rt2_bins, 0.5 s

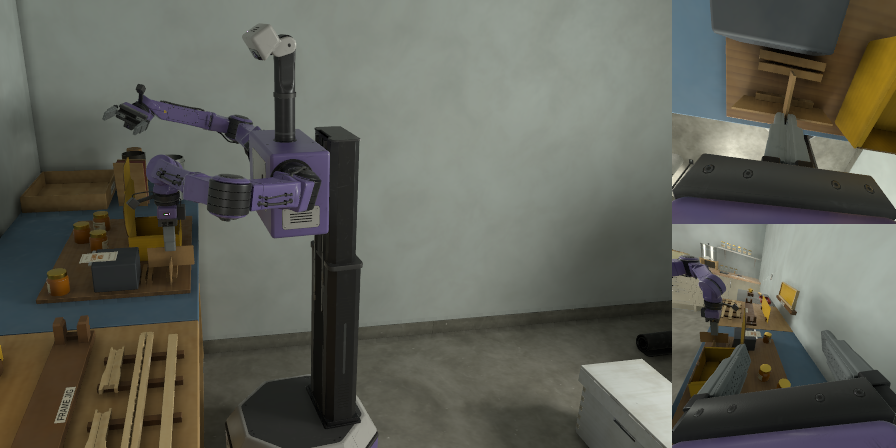R 509 -343 351, 40 91 -7, 84 -34 42, 94. L 404 128 97, 0 0 -100, -10 -100 0, 3. Base. Camera 463 1765 741, -29 -89 -34, -95 30 2

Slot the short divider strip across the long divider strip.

0 128 128 128 128 128 128 0 128 128 125 127 127 128 165 128 128 128
